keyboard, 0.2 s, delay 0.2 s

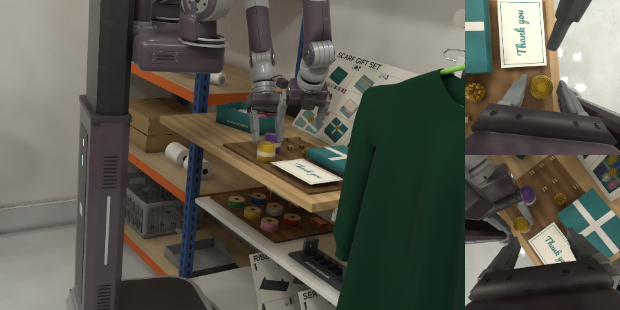R 220 420 1685, -4 87 49, 99 -1 10, 94. L 148 492 1734, 15 88 -45, -95 0 -33, 61. Base. Camera 568, 3 30 95, 99 -10 0

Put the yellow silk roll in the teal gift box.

-
